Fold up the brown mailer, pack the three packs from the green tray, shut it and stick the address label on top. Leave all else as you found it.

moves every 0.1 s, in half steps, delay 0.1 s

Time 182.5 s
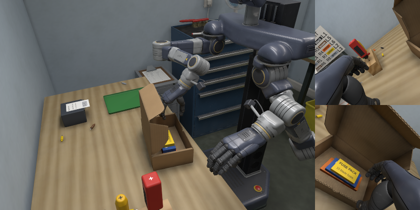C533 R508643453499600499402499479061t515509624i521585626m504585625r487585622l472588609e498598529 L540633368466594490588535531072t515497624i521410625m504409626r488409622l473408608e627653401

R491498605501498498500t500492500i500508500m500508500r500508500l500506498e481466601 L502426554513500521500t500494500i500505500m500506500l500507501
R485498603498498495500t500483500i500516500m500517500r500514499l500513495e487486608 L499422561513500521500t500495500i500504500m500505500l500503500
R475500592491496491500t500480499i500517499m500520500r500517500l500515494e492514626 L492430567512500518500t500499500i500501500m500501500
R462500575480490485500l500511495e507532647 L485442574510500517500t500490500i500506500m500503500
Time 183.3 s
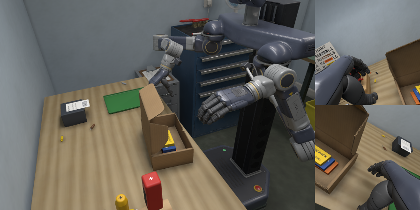C533 R492644484518595476407509465096t515488623i521605624m504606625r487606622l472604602e502608583 L532608399445584504578550537047t515483624i521421626m504420626r488418622l473416609e620644392

R436518502471486483500 L462478586505502502500m500499500e448452459
R440524487471486483500 L460476585i500499500e436438456
R452528474471486483500 L460474585501504498500e422424459
R465530465471486483500 L461476588501504494500e406408465
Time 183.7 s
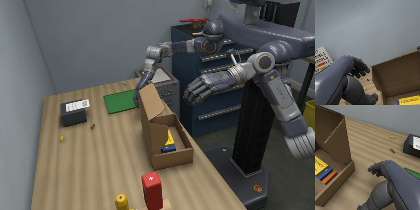C533 R479648481535584459413513453096t515488623i521605624m504606625r487607622l472604602e507623588 L522603418445583506579549537053t515487624i521419626m504419626r488418622l473416609e606630382

R477530459471486483500 L461476588500504491500e397400476
R485530454471488483500 L461474588500504491500e393394494
R495528452471488483500 L457474586499506488500
R500524450470486484500 L452474584496506485500
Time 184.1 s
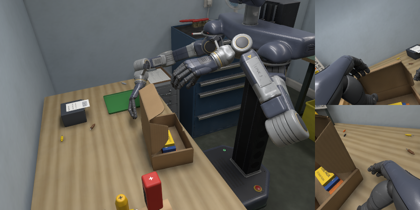C533 R476654470551567446420513441096t515488623i521605624m504606625r487607622l472604602e509636580 L513598437452588507584543534053t515487624i521419626m504419626r488418622l473416609e583607380

R506522448471486483500 L440478572495506482500
R510518448471486483500 L423486549493506482500
R515512461477490488500 L411494524490506478500e438458540
R523504484490496493500 L404500504489508475500e450466539
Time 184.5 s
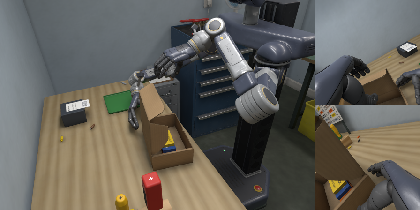C533 R478658459564548440429509431096t515488623i521605624m504606625r487607622l472604602e511646569 L497595448467594504591530528053t515487624i521419626m504419626r488418622l473416609e564593390

R522498501496500498500 L407512494490508474500e455478537
L413528490489508471500e457486538
L436528491490506478500e467492531
L472514494495502491500e482502516
